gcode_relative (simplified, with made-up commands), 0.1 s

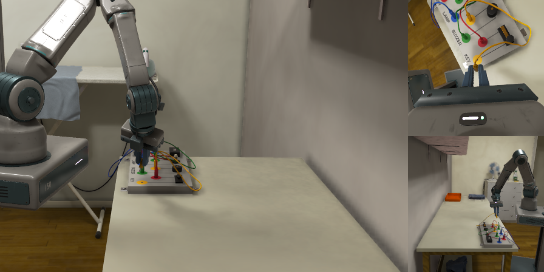R 343 181 107, -12 44 -89, 97 -14 -20, 10. Camera 747 -1270 605, -15 95 -27, 99 17 4

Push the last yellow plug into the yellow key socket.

G91 G1 X-0.5 Y4.2 Z-3.8 A3.3 B-1.8 C2.1 S0.2
